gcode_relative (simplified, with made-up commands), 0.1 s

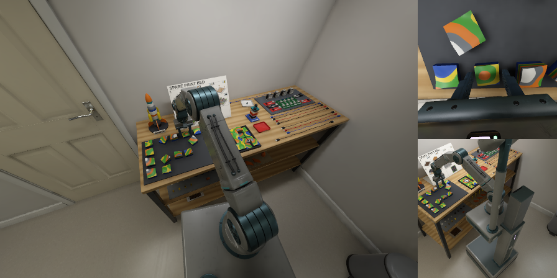R 662 165 36, 0 -1 -100, -21 98 -1, 55. Base. Camera 0 135 715, 64 -13 -75, -19 -98 0

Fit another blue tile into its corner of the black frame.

G91 G1 X-0.1 Y0.0 Z-1.7
